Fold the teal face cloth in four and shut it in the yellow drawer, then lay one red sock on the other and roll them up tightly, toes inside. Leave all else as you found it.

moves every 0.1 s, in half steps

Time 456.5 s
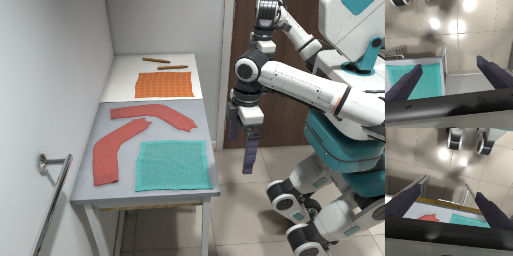C537 R561640500500600500515500401128e580586571 L535644408500600500515500401128e600589372

hold
R500496500 L500496500
R500488500e500488500 L500488500e500488500
R500478500e500476500 L500478500e500476500
R500468500e500466500 L500468500e500466498
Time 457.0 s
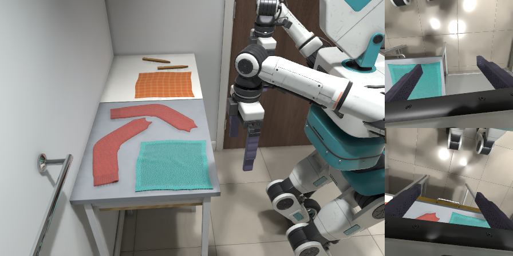C537 R561636500500600500515500401128e580584571 L535640408500600500515500401128e600586372

R500458500e500460500 L500458500e500460500
R500450500e500456498 L500450500e500456502
R500452500e500456498 L500450500e500456502
R500454500e500458500 L500454500e500456502
R500456500e500458500 L500458500e500458500
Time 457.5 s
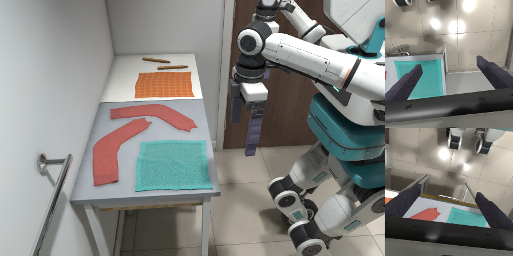C537 R561623500500600500515500401128e580572571 L535627408500600500515500401128e600574372

R500458500e500458500 L500458500e500460500
R500462500e500460500 L500462500e500460500
R500462500e500460500 L500462500e500460500
R500460500e500460500 L500460500e500460500
R500462500e500460500 L500462500e500460500
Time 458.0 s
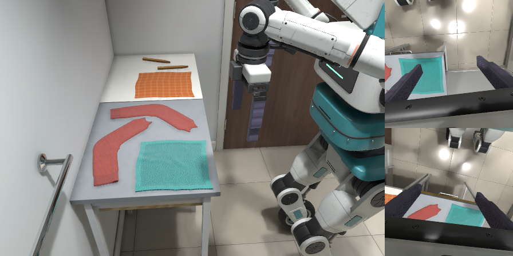C537 R561611500500600500515500401128e580561571 L535616408500600500515500401128e600563372

R500462500e500460500 L500462500e500460500
R500462500e500460500 L500460500e500460500
R500458500e500460500 L500458500e500460500
R500458500e500460500 L500458500e500460500
R500462500e500460500 L500462500e500460500
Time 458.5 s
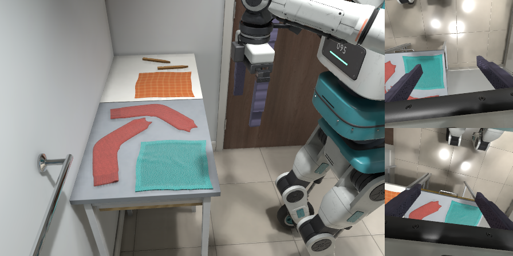C537 R561600500500600500515500401128e580550571 L535605408500600500515500401128e600552372

R500462500e500460500 L500462500e500460500
R500462500e500460500 L500462500e500460500
R500466500e498462502 L500466500e500462498
R500478500e498470502 L500478500e500470496
R500490500e498484502 L500490500e500484498
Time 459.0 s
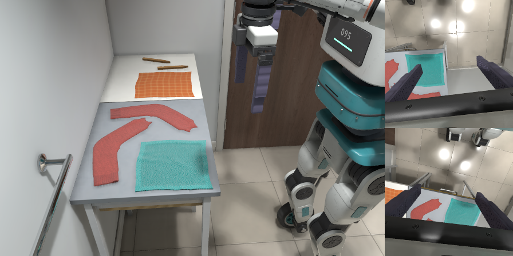C537 R561592500500600500515500401128e580539571 L535596408500600500515500401128e600541372

hold
hold
hold
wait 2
L498500502
L498504508504500500500
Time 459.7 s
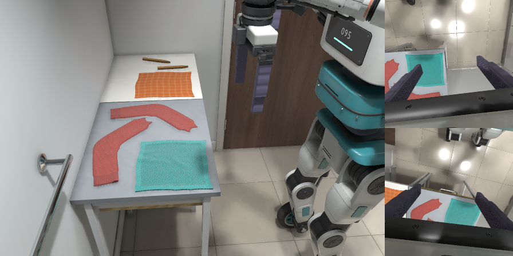C537 R561592500500600500515500401128e580539571 L535596408500600500515500401128e600541372

L495510518508500500500
L495514530512498500500e496504500
L493518546518496499500e494504504
L490522558522496499500e490508504
L488524568528494499500e490512502
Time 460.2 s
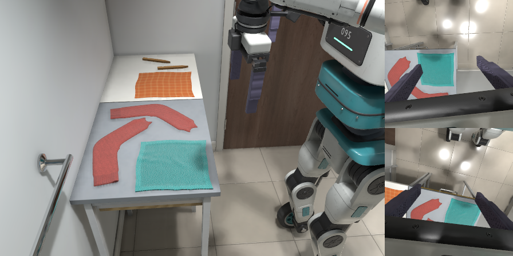C537 R561592500500600500515500401128e580539571 L533601418500599514517513402128e598543372

L486524578532492499500e488514500
L485522588536488497500e486516500
L483520596540484495500e486518502
L479516599544480493500e484522501
L473508603548474492500e484524499
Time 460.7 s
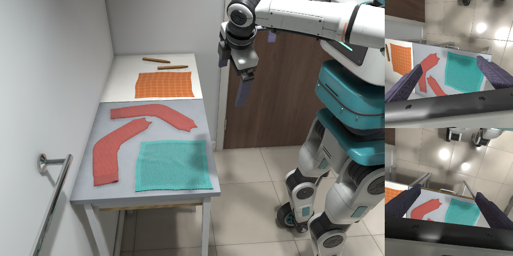C537 R561592500500600500515500401128e580539571 L529607443500588547530545416128e594547373

L465502601550468490500e484526499
L457500595550462486500e482530501
L447498586551456482500e482532501
L438500574551450480500e482532501
L430508560547446477500e482534503
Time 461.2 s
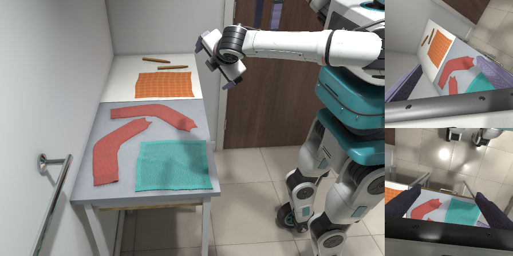C537 R561592500500600500515500401128e580539571 L516607468486558580563567462128e588555375

L427526546541444475500e480536507
L431554536533444473500e475534517
L443584530523446473500e473534525
L459612525511448474500e471538531
L474626515503448470500e471538535
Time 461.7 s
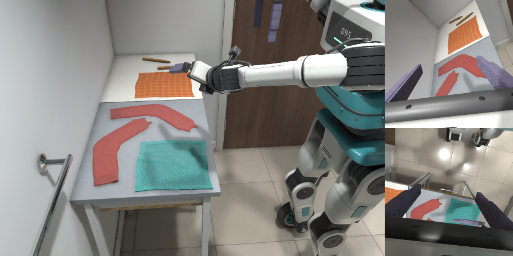C537 R561592500500600500515500401128e580539571 L499625478456544578584552518128e581565380

L480622501503442464500e475532537
L472596485513428456500e479528535
L463564469528412445500e483522531
L461532459540402441500e489510526
L469514453548398441500e491502524
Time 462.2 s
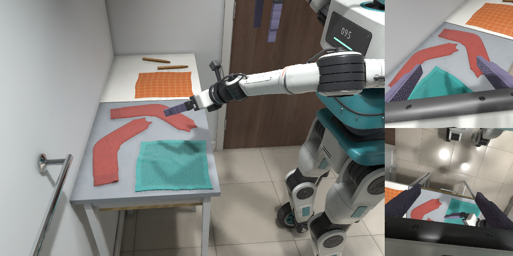C537 R561592500500600500515500401128e580539571 L491647473434559547560504580128e576572389

L483506453550400446500e493502518
L501508458550404450500e495498516
L517514465546408451500e495500516
L531514469542412453500e496502514
L547518477537416455500e498502510
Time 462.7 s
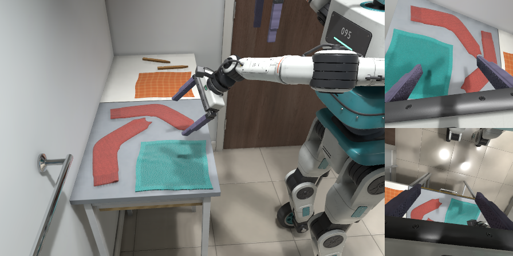C537 R561592500500600500515500401128e580539571 L493650463439578517466455583128e574572393

L559516482531420455500e496502514
L565512484527424455500e496502512
L571508484521426457500
L569500482515432458500
L557492472509442460500e498514500
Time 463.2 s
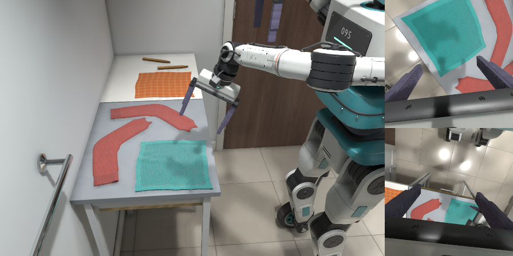C537 R561592500500600500515500401128e580539571 L511653458469595503408469523128e574573395

L539486457505454466500e500520488
L518486441503470472500e503520480
L500486426501482478500e505520476
L495490420499490484500e507522472
L492492424498494488500e507518474
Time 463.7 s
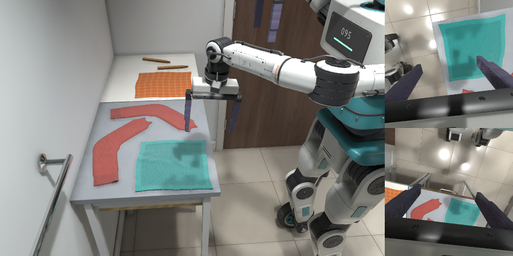C537 R561592500500600500515500401128e580539571 L515649441493600500400493496128e575578390

L494496436500498490500e505516480
L496498452500500492500e504512486
L499500466e502506490
L499500482500500498500e502502494
L500500494e500506498
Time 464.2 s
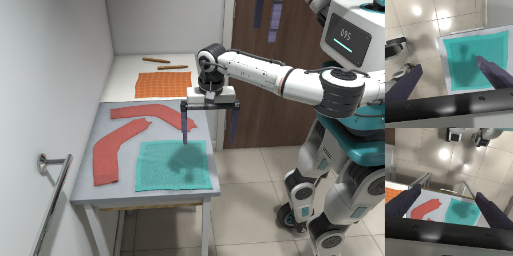C537 R561592500500600500515500401128e580539571 L514649429500600500400500495128e576581385

Le498500502
hold
hold
R494508496500506500460 L500502500500500500460
R488520494500512500460 L500504500500500500460
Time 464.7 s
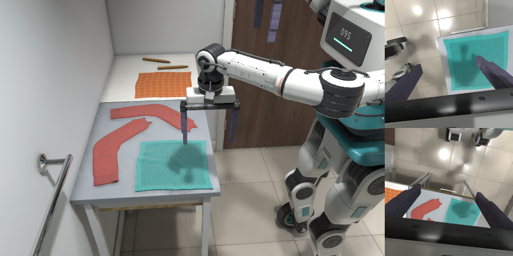C537 R561593500500600500513500401128e580539571 L514649429500600500400500495128e576581386

R476536489500522500460 L500510500500500500460
R467550483500530500500 L500514500
R463558479500534500500e481504481 L500516500498500500460
R463560479500536500460 L500518500498500500460
R463560481500538502460 L500518500500500500460
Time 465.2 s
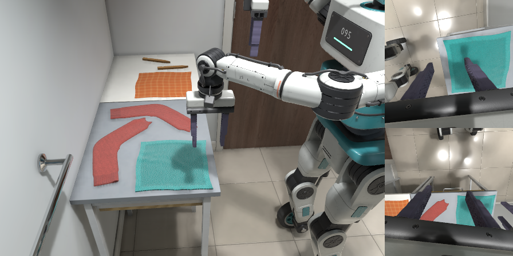C537 R552606495501600500485501401070e575541566 L514652429500600499400500495062e576583386

R461560481498538502460 L498516500502500500467
R461560479498538502479 L498514500
R461560479500538500500e479510471 L500516500
R461560479500536500500 L502518500
R461560479500536502500 L500516500
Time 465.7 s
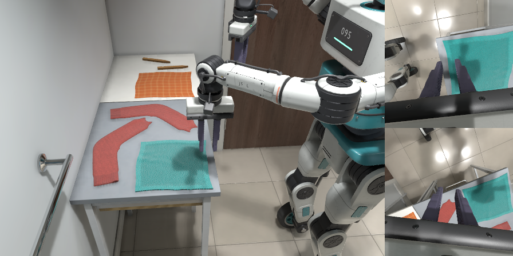C537 R542623489501600500451501413029e568545559 L514657429500600500400500495029e576585386

R463560481500538502500 L498516500
R463558481498538502500 L500516500
R461558479498536502500 L500516500
R461560479500536500500 L500516500
R461560479500536500500e479524459 L500518500
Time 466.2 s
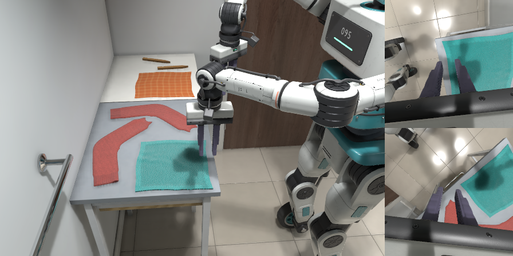C537 R531640484501600500423501436029e561552549 L514661429500600500400500495029e576588386

R461560481500538502500 L500518500
R463560481500538502500 L500516500
R463560479500536502500 L500516500
R461560479498536502500 L500516500498500500500
R461560481498536502500 L500516500
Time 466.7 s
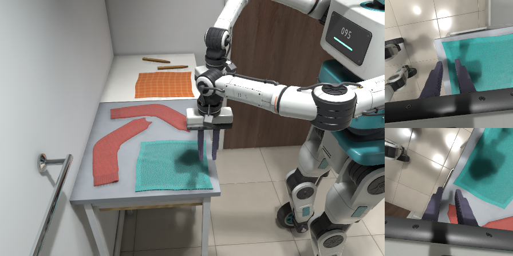C537 R520657478500600500405500467029e556562538 L514666429500600500400500495029e576590387

R463558481500536500500 L500516500
R467552481500534500500 L500514500
R474540485500524502500 L500510500
R482524491500516502500 L500506500
R492512496 L500504500
